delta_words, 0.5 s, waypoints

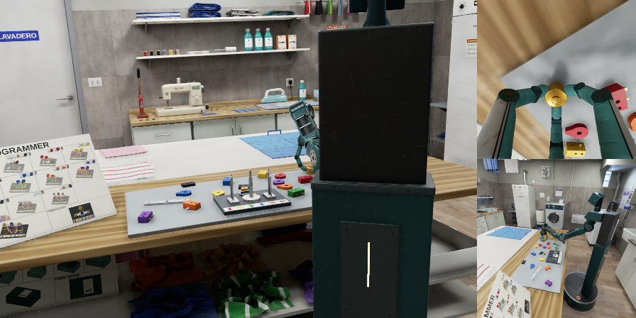R 261 435 1604, 0 100 0, -68 0 -73, 30, tips 0 -24 151, 20 11 151, -21 12 151. Base. Camera 473, -1 23 97, 100 5 0

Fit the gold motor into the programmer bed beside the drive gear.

R up 33 close 15t500522489i474485484m528484482 B500500500
